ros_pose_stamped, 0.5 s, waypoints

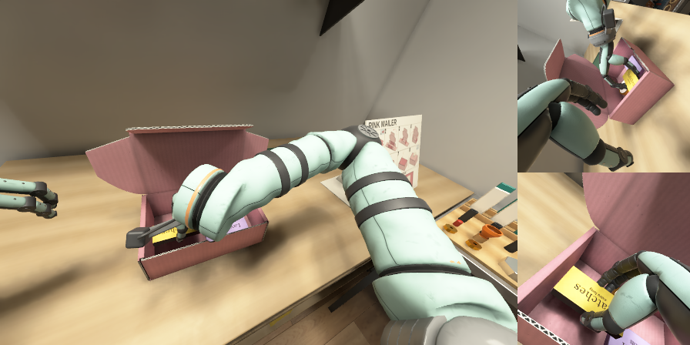R 476 -62 63, 5 20 -98, 99 -11 3, 34, tips 13 15 104, 17 62 105, 4 62 105. L 484 121 168, 28 -17 -95, -5 98 -19, 61, tips 12 -3 104, 18 -76 105, 3 -76 105. Base. Head -32 22. Camera 230 -49 390, 64 -49 -59, -51 -85 16
right_pose: {position: {x: 0.4763, y: -0.0618, z: 0.0628}, orientation: {x: -0.740, y: -0.665, z: -0.085, w: 0.059}}
right_gripper: {position: 0.0344}
right_thumb: {thumb_x: 0.0128, thumb_y: 0.0151, thumb_z: 0.1045}
right_index: {index_x: 0.0174, index_y: 0.0618, index_z: 0.1053}
right_middle: {middle_x: 0.0036, middle_y: 0.0624, middle_z: 0.1051}
left_pose: {position: {x: 0.4836, y: 0.1213, z: 0.1679}, orientation: {x: -0.038, y: 0.986, z: -0.091, w: 0.136}}
left_gripper: {position: 0.0610}
left_thumb: {thumb_x: 0.0123, thumb_y: -0.0027, thumb_z: 0.1045}
left_index: {index_x: 0.0177, index_y: -0.0765, index_z: 0.1050}
left_middle: {middle_x: 0.0032, middle_y: -0.0763, middle_z: 0.1053}
base: {forward: 0.0000, left: 0.0000, turn_left: 0.000}
head: {pan: -0.561, tilt: 0.390}

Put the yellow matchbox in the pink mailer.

right_pose: {position: {x: 0.4713, y: -0.0603, z: 0.0204}, orientation: {x: -0.739, y: -0.665, z: -0.089, w: 0.060}}
right_gripper: {position: 0.0199}
right_thumb: {thumb_x: 0.0150, thumb_y: 0.0393, thumb_z: 0.0983}
right_index: {index_x: 0.0170, index_y: 0.0452, index_z: 0.1011}
right_middle: {middle_x: 0.0038, middle_y: 0.0541, middle_z: 0.1030}
left_pose: {position: {x: 0.4840, y: 0.1214, z: 0.1676}, orientation: {x: -0.038, y: 0.986, z: -0.091, w: 0.136}}
left_gripper: {position: 0.0615}
left_thumb: {thumb_x: 0.0124, thumb_y: -0.0024, thumb_z: 0.1045}
left_index: {index_x: 0.0177, index_y: -0.0767, index_z: 0.1050}
left_middle: {middle_x: 0.0033, middle_y: -0.0765, middle_z: 0.1054}
base: {forward: 0.0000, left: -0.0001, turn_left: 0.000}
